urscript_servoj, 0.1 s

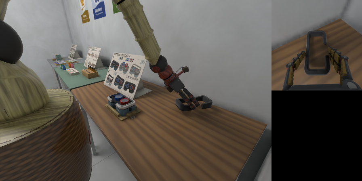R joints -5 13 69 68 -123 15 -40, 727 -3 61, 62 -17 -77, -26 -96 0, 91. Torso joints 256. Camera 236 -450 407, 35 85 -41, 91 -40 -6
servoj([-0.0811, 0.2322, 1.1994, 1.1867, -2.1553, 0.2620, -0.6953])
rq_move(80)
set_torso([0.256])

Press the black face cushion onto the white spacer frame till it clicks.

servoj([-0.1877, 0.1991, 1.0789, 1.3886, -1.9042, 0.3891, -0.7290])
rq_move(82)
